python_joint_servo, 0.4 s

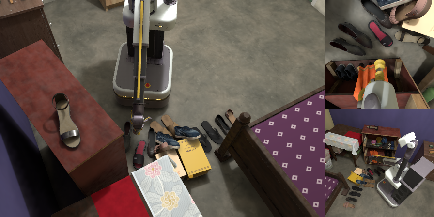R joints -3 55 176 134 0 -55 37, 697 33 368, 0 0 -100, 57 82 0, 40. Torso joints 512. Camera 1530 157 2079, -52 1 -85, -7 100 6
arm.servo_j([-0.050, 0.963, 0.176, 0.134, 0.002, -0.967, 0.654])
arm.gripper.move(0.040)
torso.move(0.512)

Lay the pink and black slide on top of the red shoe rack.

arm.servo_j([-0.050, 0.959, 0.177, 0.135, 0.002, -0.963, 0.654])
torso.move(0.465)
